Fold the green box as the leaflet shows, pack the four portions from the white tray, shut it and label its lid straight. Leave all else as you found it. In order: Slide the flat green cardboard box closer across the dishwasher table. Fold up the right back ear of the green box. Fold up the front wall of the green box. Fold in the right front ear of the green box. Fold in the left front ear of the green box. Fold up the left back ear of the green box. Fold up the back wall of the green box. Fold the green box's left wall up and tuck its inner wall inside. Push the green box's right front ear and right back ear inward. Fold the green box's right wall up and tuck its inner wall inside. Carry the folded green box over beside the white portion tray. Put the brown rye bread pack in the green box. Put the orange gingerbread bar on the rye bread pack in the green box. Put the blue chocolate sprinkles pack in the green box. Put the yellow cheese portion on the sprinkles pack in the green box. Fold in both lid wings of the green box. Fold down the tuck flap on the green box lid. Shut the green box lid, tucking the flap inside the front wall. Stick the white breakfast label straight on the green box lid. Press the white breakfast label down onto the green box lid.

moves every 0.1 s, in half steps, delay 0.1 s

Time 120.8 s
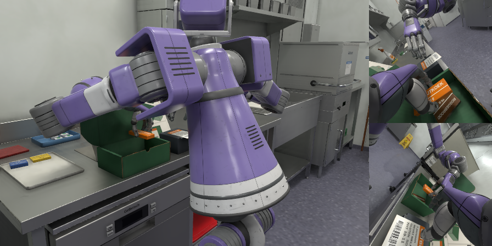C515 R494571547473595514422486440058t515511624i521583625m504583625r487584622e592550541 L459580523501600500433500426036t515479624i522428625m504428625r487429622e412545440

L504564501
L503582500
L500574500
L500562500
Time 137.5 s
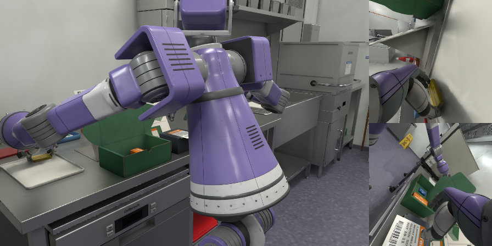C515 R495571547473595514422486440058t515511624i521583625m504583625r487584622e592550541 L359604519454574549428501431062t515492625i520413625m504417625r487419622e411549431

L526446482t501490499m500504499
L550434468m500503499
L566424457e484458392
L568422454e490448401
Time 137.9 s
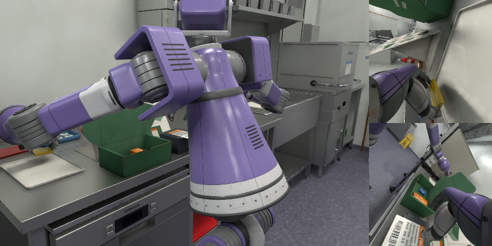C515 R494571548472595514422486440058t515511624i521583625m504583625r487584622e592550541 L364595516453574548428500430062t515493624i521414625m504418625r487421622e408545419

L566418453
L563414450
L559414449
L557412445500498500500
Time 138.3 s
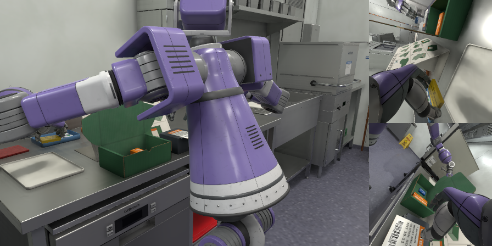C515 R494571548472595514422486440058t515511624i521583625m504583625r487584622e592550541 L377578506453574548428500430062t515493624i521414625m504418625r487421622e407535400

L557412445
L558416444
L565420444500500497500
L570430448500498497500
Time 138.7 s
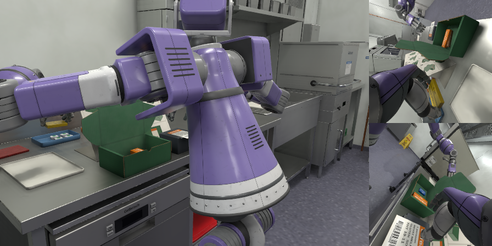C515 R494571547472595514422486440058t515511624i521583625m504583625r487584622e592550541 L389561495452574548429500429062t515493624i521414625m504418625r487421622e410526385

L572450459
L568476477500498500500
L575504497500498500500
L585528514500498500500
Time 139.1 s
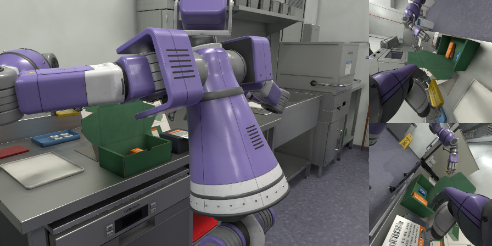C515 R495571547472595514422486440058t515511624i521583625m504583625r487584622e592550541 L403551486452574547430500428062t515493624i521414625m504418625r487421622e415520375

L587550531498498499500
L587560544e471534554
L583564553501498498500
L579564558
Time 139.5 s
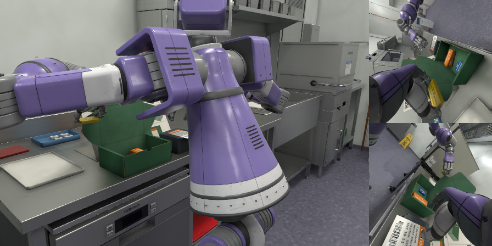C515 R495571547473595514422486440058t515511624i521583625m504583625r487584622e592550541 L421559491451575545431500427062t515493624i521414625m504418625r487421622e412524380

L575566560500496500500
L569566561
L559558555
L550550546
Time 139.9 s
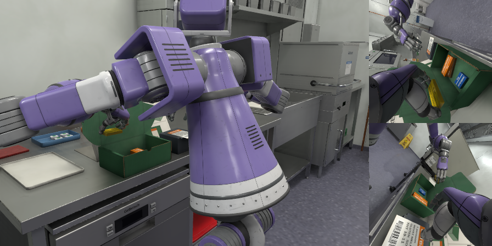C515 R494571547473595514422486440058t515511624i521583625m504583625r487584622e592550541 L436572503450575545433500426062t515493624i521414625m504418625r487421622e408539399

L531530529
hold
hold
hold
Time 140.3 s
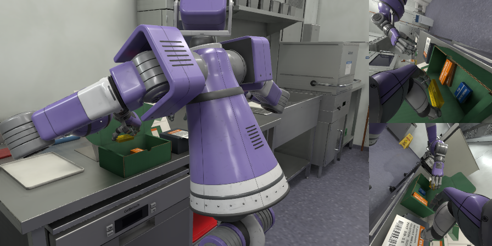C515 R495571548473595514422486440058t515511624i521583625m504583625r487584622e592550541 L444580509450574545433500426062t515493624i521414625m504418625r487421622e410548409

L501532498
L501566498
L501582498
L500576500e519530489
